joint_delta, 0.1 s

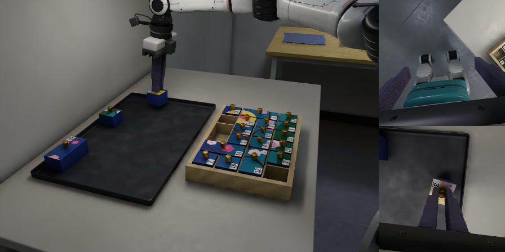R joints 55 97 -68 41 102 -78 3, 206 -837 76, 6 -11 -99, -86 -51 0, 13. L joints 137 4 -88 85 -44 98 -95, 301 -53 362, 0 0 -100, 0 -100 0, 128. Torso joints 365. Base. Camera 698 57 484, -50 -72 -48, -82 57 -1

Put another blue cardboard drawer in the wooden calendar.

R517518583517435431490488 L500501500501500500501500 B500500500
